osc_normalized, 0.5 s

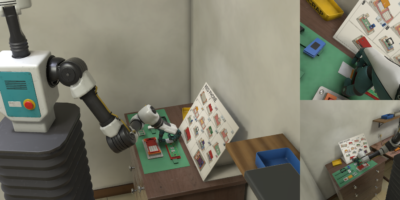R 311 -521 5, 0 -1 -100, 33 -94 1, 27, tips 16 18 107, 16 76 108, 6 44 74, -10 40 66, -22 39 59. Base. Camera -1275 -688 1196, 85 14 -51, 13 -99 -5

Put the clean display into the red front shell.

[0.010, -0.006, 0.003, 0.000, 0.000, 0.000, 0.45, 0.000, 0.000, 0.000, 0.000, 0.000, 0.000, 0.000, 0.000, 0.000, 0.000, 0.000, 0.000, 0.000, 0.000, 0.000, 0.000, 0.000, 0.000]
